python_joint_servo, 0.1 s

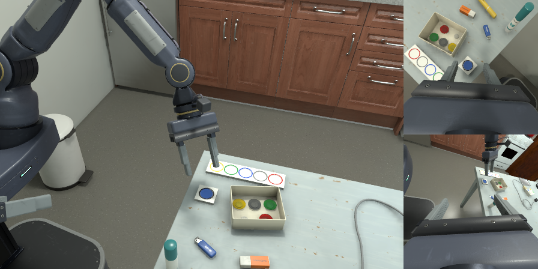R joints 9 13 -1 116 49 56 31, 421 -116 224, 20 83 -53, 91 5 42, 110. L joints 10 39 2 89 17 28 110, 609 205 93, 42 -39 -82, -68 -73 0, 60. Torso joints 487. Camera 823 -324 658, -29 72 -63, 92 39 2
right.servo_j([0.164, 0.230, -0.016, 2.024, 0.857, 0.974, 0.539])
right.gripper.move(0.110)
left.servo_j([0.177, 0.685, 0.027, 1.559, 0.299, 0.496, 1.913])
left.gripper.move(0.060)
torso.move(0.487)

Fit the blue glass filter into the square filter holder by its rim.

right.servo_j([0.163, 0.229, -0.016, 2.023, 0.856, 0.975, 0.542])
left.servo_j([0.090, 0.582, -0.060, 1.582, 0.209, 0.608, 2.033])
